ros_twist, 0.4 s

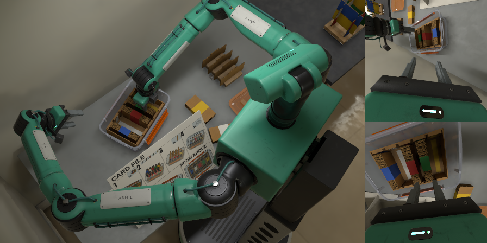R 544 -4 138, -1 0 -100, 6 -100 0, 33. L 667 248 269, -20 -68 -71, 20 68 -71, 50. Base. Camera -10 584 1749, 22 -35 -91, -80 -60 3

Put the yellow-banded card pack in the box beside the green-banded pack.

right_twist: {linear: {x: -0.125, y: -0.182, z: 0.030}, angular: {x: 0.01, y: -0.01, z: -0.22}}
right_gripper: {position: 0.073}
left_twist: {linear: {x: 0.000, y: -0.001, z: 0.000}, angular: {x: 0.00, y: 0.00, z: 0.00}}
left_gripper: {position: 0.050}
cmd_vel: {linear: {x: 0.000, y: 0.000}, angular: {z: 0.000}}
